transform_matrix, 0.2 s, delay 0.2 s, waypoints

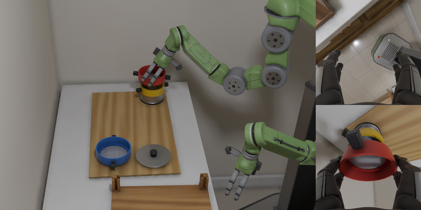R 398 -609 142, 29 -37 -88, 79 61 0, 114, tips 18 -66 148, 18 64 147, -18 64 148, -18 -66 147. L 388 42 21, 0 -14 -99, -89 -45 6, 126, tips 18 74 147, 18 -74 147, -18 -74 147, -18 74 147. Base. Camera 1324 982 1256, -42 -70 -57, -86 50 2
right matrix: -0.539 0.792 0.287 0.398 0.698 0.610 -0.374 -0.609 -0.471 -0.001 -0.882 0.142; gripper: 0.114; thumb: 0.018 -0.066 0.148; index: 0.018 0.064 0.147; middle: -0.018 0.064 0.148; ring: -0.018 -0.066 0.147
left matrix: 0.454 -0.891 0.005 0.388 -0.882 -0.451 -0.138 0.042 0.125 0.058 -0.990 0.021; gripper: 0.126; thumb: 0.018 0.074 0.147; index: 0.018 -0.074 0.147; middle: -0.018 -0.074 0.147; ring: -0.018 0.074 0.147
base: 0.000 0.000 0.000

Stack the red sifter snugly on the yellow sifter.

right matrix: -0.541 0.793 0.280 0.393 0.700 0.610 -0.372 -0.609 -0.466 -0.006 -0.885 0.128; gripper: 0.100; thumb: 0.018 -0.053 0.150; index: 0.018 0.042 0.150; middle: -0.018 0.045 0.151; ring: -0.018 -0.044 0.151
left matrix: 0.454 -0.891 0.006 0.389 -0.882 -0.451 -0.139 0.042 0.126 0.058 -0.990 0.022
base: 0.000 0.000 0.001
